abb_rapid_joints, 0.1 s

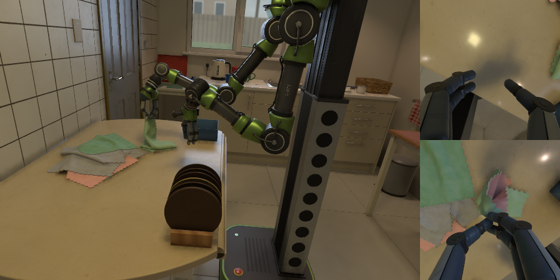R joints -3 27 85 24 -80 144, 670 -148 954, 0 0 -100, -74 -67 0, 0, tips 0 -4 145, 12 4 146, -12 -1 145. L joints -16 -4 123 27 -88 142, 438 70 933, 0 0 -100, 50 -87 0, 50, tips 0 34 145, 12 -33 147, -12 -33 147. Torso joints 656. Base. Camera 305 1119 1342, 3 -93 -36, -100 -6 6
T_ROB_R: MoveAbsJ [-2.8,27.1,85.4,24.4,-80.2,143.5], vmax, fine, tool0;
T_ROB_R: g_MoveTo 0.0;
T_ROB_R: Set_thumb [0.0,-3.5,144.8];
T_ROB_R: Set_index [11.5,3.8,146.3];
T_ROB_R: Set_middle [-11.5,-0.7,145.5];
T_ROB_L: MoveAbsJ [-15.6,-3.5,123.0,26.9,-88.4,142.2], vmax, fine, tool0;
T_ROB_L: g_MoveTo 49.7;
T_ROB_L: Set_thumb [0.0,34.0,145.5];
T_ROB_L: Set_index [11.5,-32.9,146.8];
T_ROB_L: Set_middle [-11.5,-32.7,147.0];
Set_torso [656.4];
Set_base [0.0,0.0,0.0];

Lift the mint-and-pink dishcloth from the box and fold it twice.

T_ROB_R: MoveAbsJ [-2.6,27.0,85.3,24.6,-79.9,143.2], vmax, fine, tool0;
T_ROB_R: Set_thumb [0.0,18.1,131.9];
T_ROB_R: Set_index [11.5,-13.7,137.4];
T_ROB_R: Set_middle [-11.5,-15.6,137.3];
T_ROB_L: g_MoveTo 50.0;
T_ROB_L: Set_thumb [0.0,33.4,145.4];
T_ROB_L: Set_index [11.5,-33.8,146.8];
T_ROB_L: Set_middle [-11.5,-32.6,147.0];
